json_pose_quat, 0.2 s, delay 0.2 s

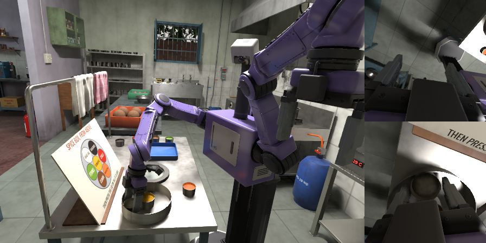R 547 11 44, 15 2 -99, 17 -98 1, 69. L 340 479 453, 0 0 -100, 0 -100 0, 94. Base. Camera 684 663 573, -43 -86 -28, -90 44 6
{"right": {"position": [0.547, 0.011, 0.044], "rotation": [0.004, -0.993, -0.087, -0.076], "gripper": 0.069}, "left": {"position": [0.340, 0.479, 0.453], "rotation": [0.000, -1.000, 0.000, 0.000], "gripper": 0.094}, "base": [0.000, 0.000, 0.000]}

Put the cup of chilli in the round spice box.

{"right": {"position": [0.547, 0.011, 0.056]}}
